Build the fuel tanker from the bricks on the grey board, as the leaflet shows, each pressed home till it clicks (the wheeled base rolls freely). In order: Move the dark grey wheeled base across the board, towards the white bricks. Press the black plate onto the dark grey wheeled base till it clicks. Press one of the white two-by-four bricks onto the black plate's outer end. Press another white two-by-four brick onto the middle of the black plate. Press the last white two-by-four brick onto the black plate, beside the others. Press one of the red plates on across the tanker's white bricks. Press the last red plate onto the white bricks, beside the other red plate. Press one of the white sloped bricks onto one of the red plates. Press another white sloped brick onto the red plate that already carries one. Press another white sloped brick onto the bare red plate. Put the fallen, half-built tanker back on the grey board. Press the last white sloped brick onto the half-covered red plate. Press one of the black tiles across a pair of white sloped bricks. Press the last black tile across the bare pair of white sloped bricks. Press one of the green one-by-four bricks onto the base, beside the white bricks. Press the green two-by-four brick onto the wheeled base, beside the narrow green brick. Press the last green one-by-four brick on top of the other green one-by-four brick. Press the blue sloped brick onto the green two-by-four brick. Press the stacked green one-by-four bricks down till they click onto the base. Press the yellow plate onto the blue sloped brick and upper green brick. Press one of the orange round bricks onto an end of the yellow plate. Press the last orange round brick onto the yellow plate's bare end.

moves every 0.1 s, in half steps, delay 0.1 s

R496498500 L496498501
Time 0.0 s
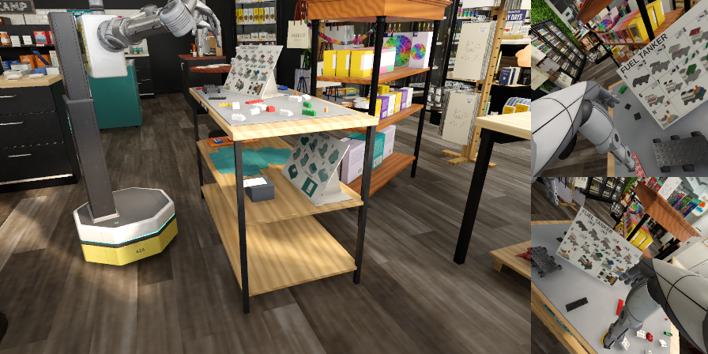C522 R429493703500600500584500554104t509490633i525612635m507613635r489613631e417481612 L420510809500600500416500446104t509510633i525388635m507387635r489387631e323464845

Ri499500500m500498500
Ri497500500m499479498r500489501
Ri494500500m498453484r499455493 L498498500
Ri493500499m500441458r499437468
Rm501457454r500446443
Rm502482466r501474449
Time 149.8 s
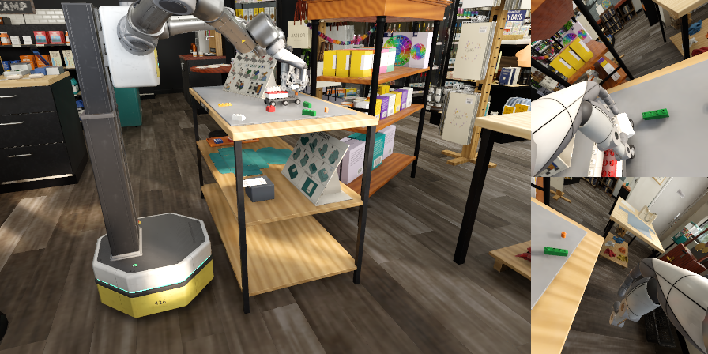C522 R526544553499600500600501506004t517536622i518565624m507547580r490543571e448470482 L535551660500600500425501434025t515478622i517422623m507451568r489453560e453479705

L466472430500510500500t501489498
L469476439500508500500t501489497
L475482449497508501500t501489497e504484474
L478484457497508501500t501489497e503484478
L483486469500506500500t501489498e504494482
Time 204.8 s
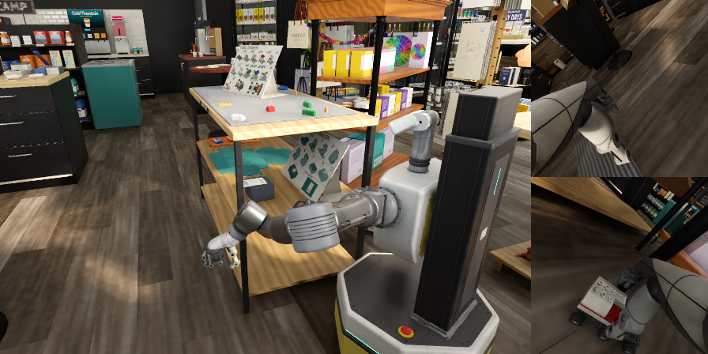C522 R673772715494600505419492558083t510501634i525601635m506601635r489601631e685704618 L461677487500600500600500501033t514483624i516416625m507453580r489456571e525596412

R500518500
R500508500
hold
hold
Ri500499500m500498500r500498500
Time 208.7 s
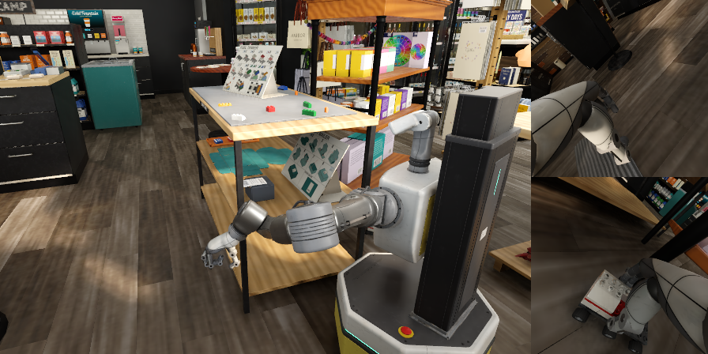C522 R672778716500600501419500559057t512512634i525586635m507586635r489586631e682702622 L461678487500600500600500501033t514483624i516416625m507453580r489456571e525596412

Rt503536492e499500502
Rt503536492
Rt503536492
R501498498t503536493
R501490498t503536493
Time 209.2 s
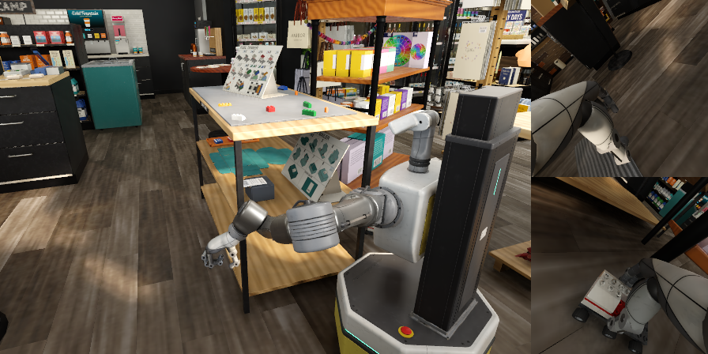C522 R672778716500600501419500559057t512512634i525586635m507586635r489587631e682702622 L461677487500600500600500501033t514483624i516416625m507453580r489456571e525596412

R501480498t503536493
R501468498t503536492
R505460497t503536492
R515450492499502502500t503536492
R527448484t503536492
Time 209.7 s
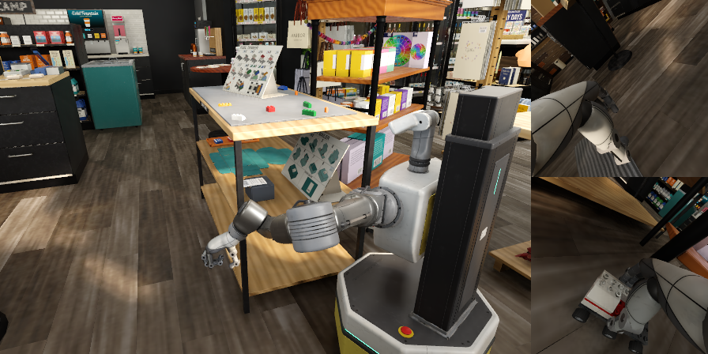C522 R673772715500600501419500559057t512512634i525586635m507586635r489587631e683704619 L461677487500600500600500501033t514483624i516416625m507453580r489456571e525596412

R540448474500502500500t503536492
R551450467t503536492
R557452464500502500500t503536492
R558456463t503536492
R554462464t503536492e529508472
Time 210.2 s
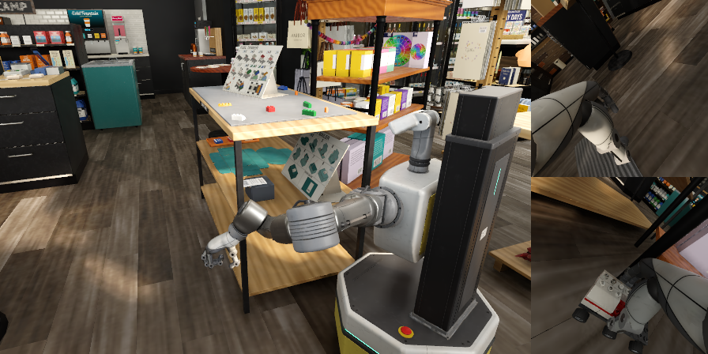C522 R682760709500600501420500560057t512512634i525586635m507586635r489587631e692708610 L461677487500600500600500501033t514483624i516416625m507453580r489456571e525596412

R549468471499502502500t503536493
R540474474t503536493
R534478479t503536492
R526482485t503536492
R520486488500502500500t503536492
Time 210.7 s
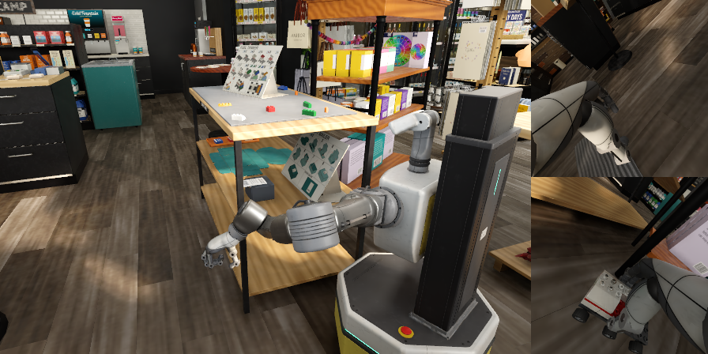C522 R696751700500600501421499561057t512512634i525586635m507586635r489587631e699709604 L461677487500600500600500501033t514483624i516416625m507453580r489456571e525596412

R511490493t502536492
Rt502536493
R500498500t502536493
Rt502536492
Rt502536492
Rt502536492
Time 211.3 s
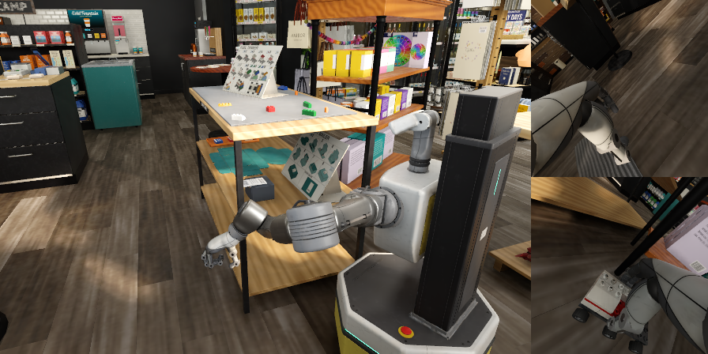C522 R699749698500600501422499562057t512512634i525586635m507586635r489587631e701710602 L461677487500600500600500501033t514483624i516416625m507453580r489456571e525596412

R500494500t502536493 L501496498
R500488500t502536493e497490503 L501490498e500490500
R500482500t502536492e497482503 L500482500e499482502
R500476500t502536492e499476502 L500476500e497476503
R500470500t502536492e500470500 L501470498e499470502
R500462500t502536493e500464500 L501464498e499464502
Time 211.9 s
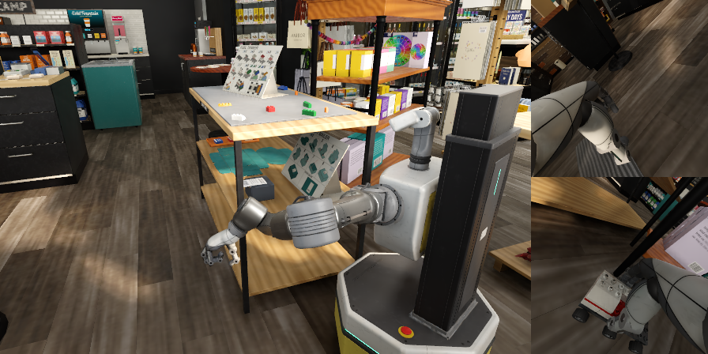C522 R699746698500600501422499562057t512512634i525586635m507586635r489587631e700706603 L461674487500600500600500501033t514483624i516416625m507453580r489456571e525592412

R501456498t502536493e500460500 L500458500e499460502
R501452498t502536493e502458501 L500454500e500458500
R500446500t502536492e502456501 L501448498e501458498
R500446500t502536492i499481497e502456501 L501448498e501458498
R500452500t502536492m499488498e500456503 L500454500e500456500
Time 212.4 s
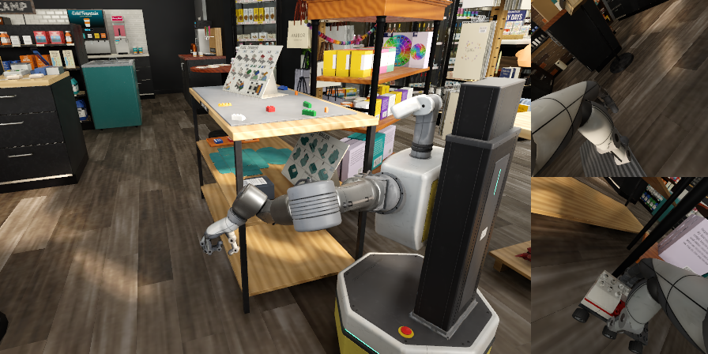C522 R699734698500600501422499562057t512512634i525586635m507586635r489587631e701696603 L461663487500600500600500501033t514483624i516416625m507453580r489456571e526582412

R500454500t502536492e500458503 L500456500e499456502
R500456500t502536492e502458501 L500456500e500458500
R500456500t502536492e500458500 L501456498e500460500
R500458500t502536492e499458502 L501460498e499458502
R500458500t502536492e499458502 L501460498e499458502
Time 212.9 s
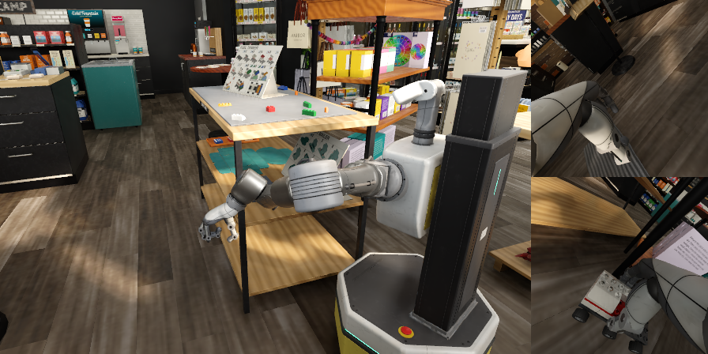C522 R699722698500600501422499562057t512512634i525586635m506586635r489587631e701684603 L461650487500600500600500501033t514483624i516416625m507453580r489456571e526570412

R501454498t502536492e500458500 L500456500e499458502
R501456498t502536492e500458500 L500456500e499458502
R500458500t502536492e500458500 L501460498e499460502
R500456500t502536492e502458501 L501458498e500460500
R500454500t502536492e502458501 L500456497e500458500
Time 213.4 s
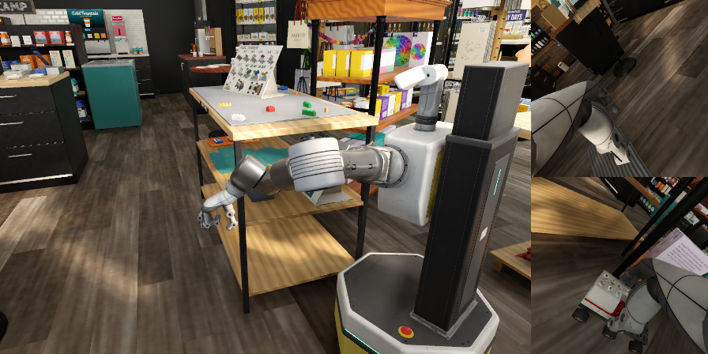C522 R699711698500600501422499562057t512512634i525586635m506586635r489587631e701673603 L461639487500600500600500501033t514483624i516416625m507453580r489456571e526559412

R501456498t502536492e499458502 L500458497e499458502
R501458498t502536492e499458502 L501460498e496458502
R500456500t502536492m500488497e500458500 L500456500e499458502
R500456500t502536492e502458501 L500456500e499460502
R500456500t502536492e499458502 L501458498e499460502
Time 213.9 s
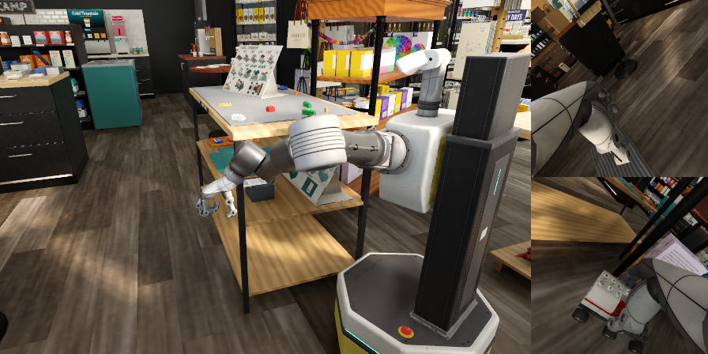C522 R699700698500600501422499562057t512512634i525586635m506586635r489587631e701662603 L461628487500600500600500501033t514483624i516416625m507453580r489456571e526548412

R501456498t502536492e499458502 L501460498e499458502
R500458497t502536492e500458500 L501458498e499458502
R500456500t502536492e500456500 L501456498e499458502
R500452500t502536492e500456503 L501454498e499456502
R500454500t501536492e500456503 L500456500e499458502
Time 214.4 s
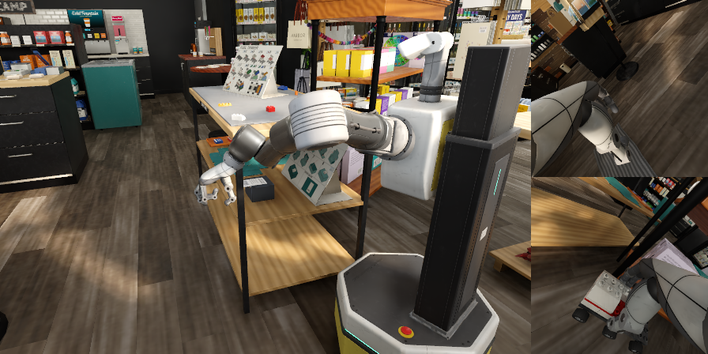C522 R699689698500600501422499562057t512512634i525586635m507586635r489587631e701650603 L461617487500600500600500501033t514483624i516416625m507453580r489456571e526537412

R501454498t501536492e500458500 L500456500e499458502
R501456498t501536492e500458500 L501458498e499458502
R501456498t501536492e499458502 L501458498e499458502
R500456500t501536492e499458502 L501458498e499458502
R500456500t501536492e500458503 L501458498e499458502
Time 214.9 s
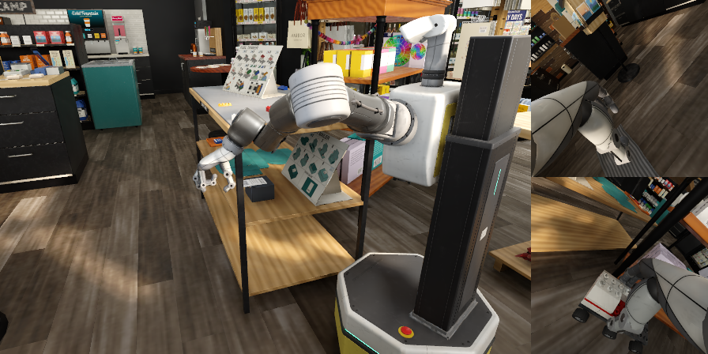C522 R699677698500600501422499562057t512512634i525586635m507586635r489587631e701639603 L461605487500600500600500501033t514483624i516416625m507453580r489456571e526525412

R500458500t501536492e502458501 L501458498e499460502
R501456498t501536492e502458501 L501456498e499460502
R501454498t501536492e500458500 L501456498e499458502
R501456498t501536492e499458502 L501456498e499458502
R500456500t501536492e499458502 L501458498e499458502
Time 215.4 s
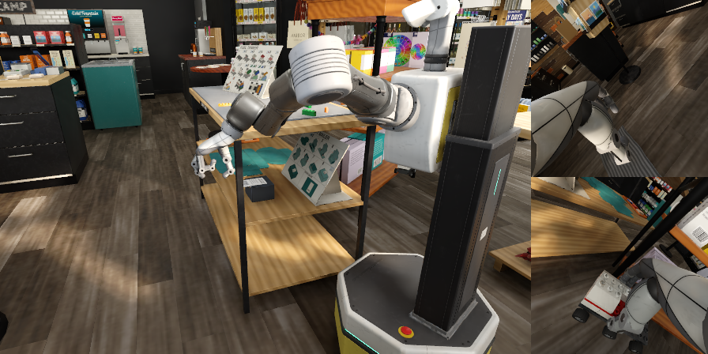C522 R699666698500600501422499562057t512512634i525586635m507586635r489587631e701628603 L461594487500600500600500501033t514483624i516416625m507453580r489456571e526514412

R500456500t501536492e500458503 L500458497e499460502
R500456500t501536492e502458501 L498460499e497460500
R501458498t501536492e500458500 L500460500e496460502
R501462498t501536492e497458500 L501462498e496458502
R500468497t501536492e497460500 L501468498e495458503
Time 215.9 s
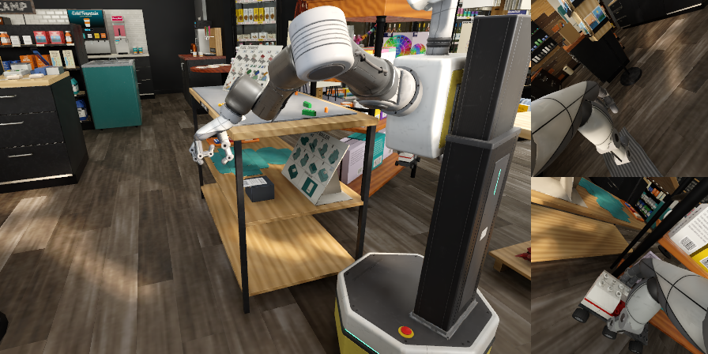C522 R699656699500600501422499562057t512512634i525586635m507586635r489587631e701617603 L461584487500600500600500501033t514483624i516416625m507453580r489456571e526503412

R501474498t501536492e499470502 L501476498e495468503
R501482498t501536492e499482502 L501484498e499482502
R500486500t501536492e500490503 L501488498e500492500
Rt501536492
Rt501536492
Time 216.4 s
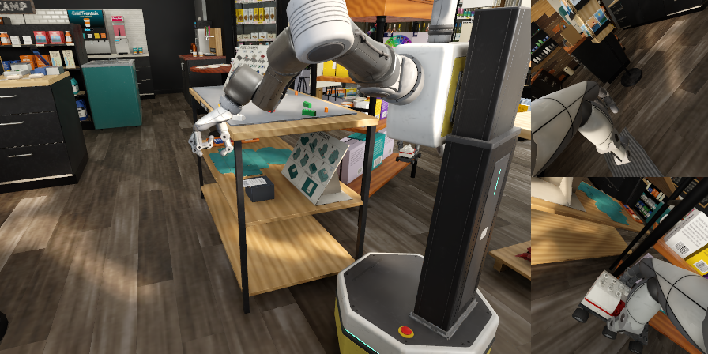C522 R699650698500600501422499562057t512512634i525586635m507586635r489587631e700610602 L461578487500600500600500501033t514483624i516416625m507453580r489456571e525496412

Rt501536492
Rt501536492
Rt501536492
Rt501536492 L501496498
R501488498t501536492e500490500 L501488498e499490502
R501474498t501536492e500476500 L501476498e499476502
R501460498t501536492e500462503 L501464498e499464502
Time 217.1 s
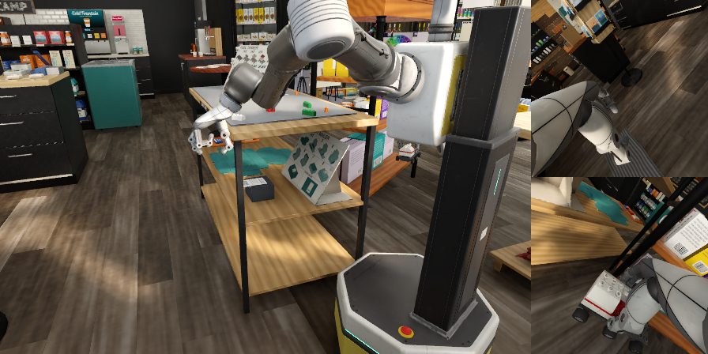C522 R699648699500600501422499562057t512512634i525586635m507586635r489587631e700609602 L461576487500600500600500501033t514483624i516416625m507453580r489456571e525495412

R501450498t501536492e502456501 L501452498e500458500
R500442500t501536492e503454503 L501442498e504456498
R500448500t501536492e500456503 L501448498e501456498
R501454498t501536492e499458502 L501456498e499458502
R500458497t501536492e499458502 L501460498e499458502
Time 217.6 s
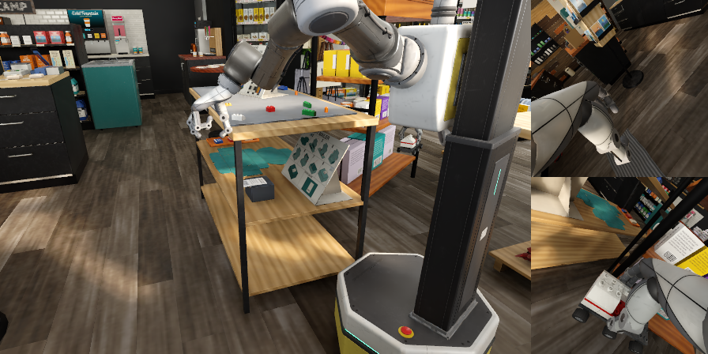C522 R699635699500600501422499562057t512512634i525586635m507586635r489587631e701598603 L461563487500600500600500501033t514483624i516416625m507453580r489456571e526484412

R498454499t501536492e502458501 L500456497e499458502
R500454500t501536492e500458503 L500456497e499458502
R503456500t501536492e500458503 L501458498e499460502
R501460498t501536492e499458502 L501460498e496460502
R501456498t501536492e500456500 L501458498e499458502
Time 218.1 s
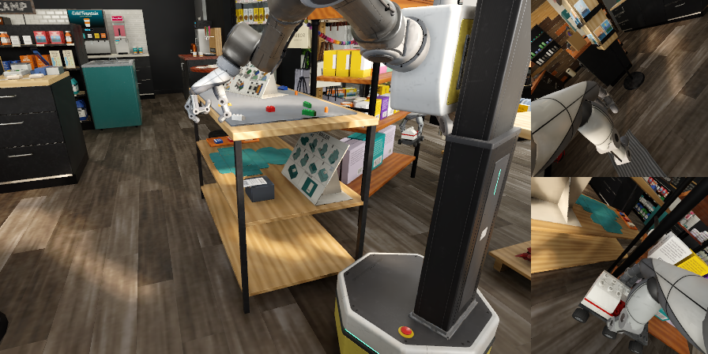C522 R699624699500600501422499562057t512512634i525586635m507586635r489587631e701587603 L461552487500600500600500501033t514483624i516416625m507453580r489456571e526473412

R501456498t501536492e499456502 L501456498e497456503
R501462498t501536492e499458502 L501464498e495456503
R498476499t501536492e497468500 L501478498e493468505
Rt501536492 L501490498
R501496498t501536492
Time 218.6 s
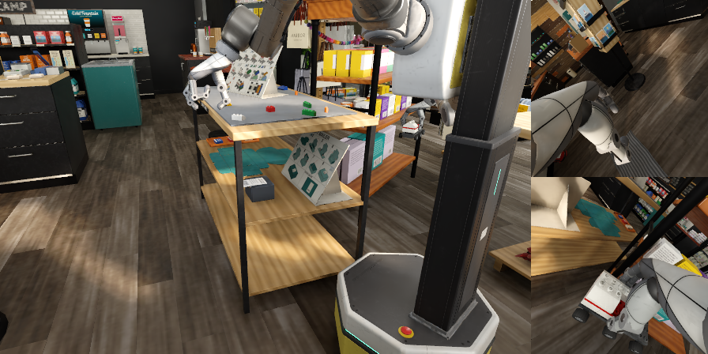C522 R698616698500600501422499562057t512512634i525586635m507586635r489587631e700576602 L461544487500600500600500501033t514483624i516416625m507453580r489456571e525462412

Rt501536492 L501498498
Rt501536492
Rt501536492
R500494497t500536492
R497486497500504500500t500536492
R494476495500508500500t500536492
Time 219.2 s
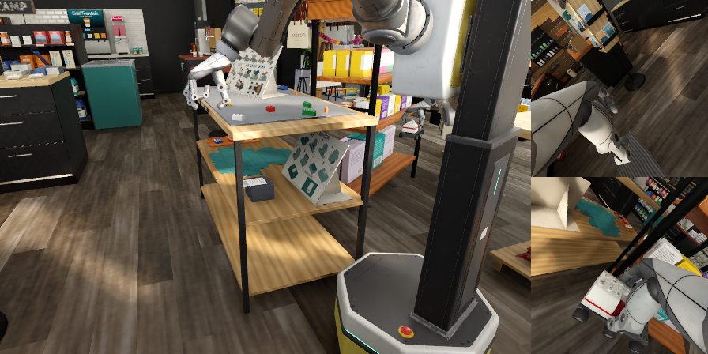C522 R698616698500600501422499562057t512512634i525586635m507586635r489587631e700576602 L461544487500600500600500501033t514483624i516416625m507453580r489456571e525462412

R489464491500512500500t500536492m500488497
R486454488500514500500t500536492
R483442486500516500500t500536492
R477430483500514500500t500536492
R473418482499514502500t500536492e477506502
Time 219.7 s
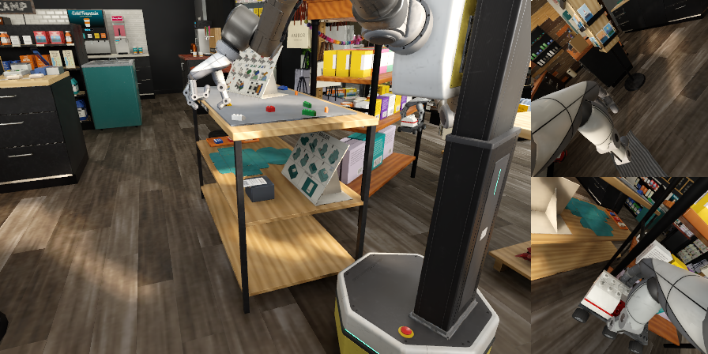C522 R695606696500600501429500570057t512512634i525586635m507586635r489587631e698578600 L461544487500600500600500501033t514483624i516416625m507453580r489456571e525462412

R472408481499516502500t500536492e475502511
R468400478500516500500t500536492e477498517
R467396474500514500500t500536492e490494521
R467394474499514502500t500536492e524484521
R467394477497514500500t500536492e558470521
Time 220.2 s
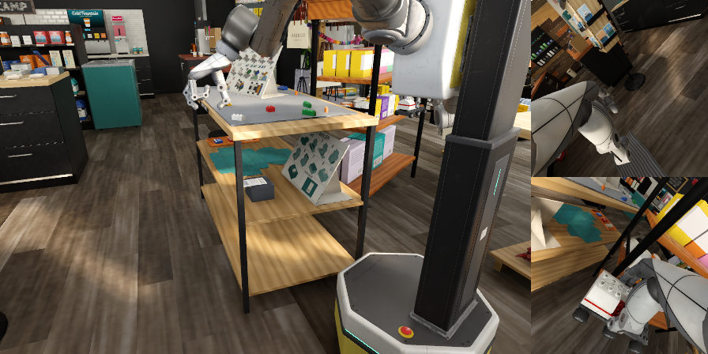C522 R687581691500600501440499580057t512512634i525586635m507586635r489587631e693579602 L461544487500600500600500501033t514483624i516416625m507453580r489456571e525462412

R467396477499514502500t500536492e573458525
R465396476499514502500t500536492e576450531
R457400477499514502500t500536492e573440541
R444406479499516502500t500536492e566430549
R429418482499516502500t500536492e556424555
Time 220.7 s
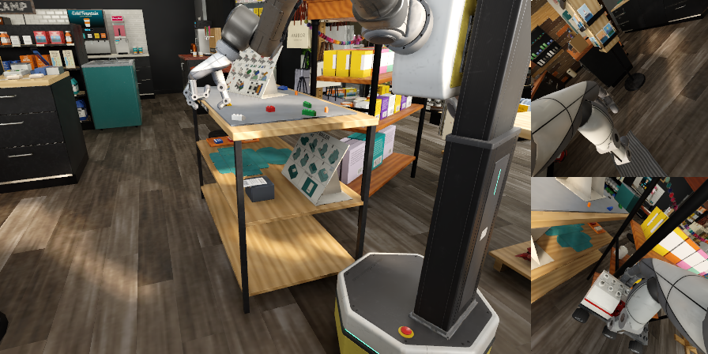C522 R677554685501600501452500588057t512512634i525586635m507586635r489587631e711567609 L461544487500600500600500501033t514483624i516416625m507453580r489456571e525462412

R415434486499514502500t500536492e543418560
R403456491499514502500t500536492e531418563
R395474494499514502500t500536492e515416565
R390486496500514503500t500536492e500414568
R389496498500514503500t500536492e486414569
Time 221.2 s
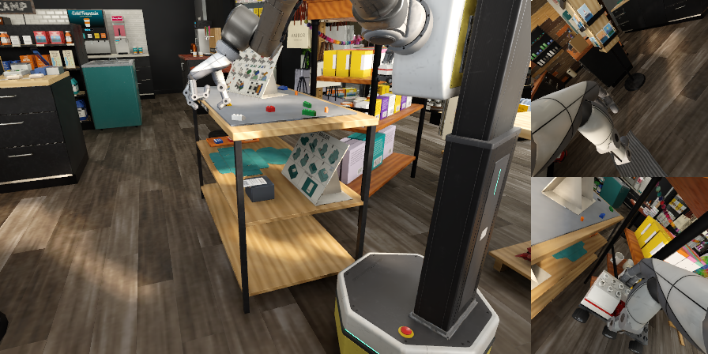C522 R653539682501600500465500594057t512512634i525586635m507586635r489587631e720546625 L461544487500600500600500501033t514483624i516416625m507453580r489456571e525462412

R389500500500514503500t500536492e466416571
R391500502499516502500t500536492e446420572
R391500502499516502500t500536492e432430568
R391500502500516503500t500536492e418440562
R391500505500514503500t500536492e407452554
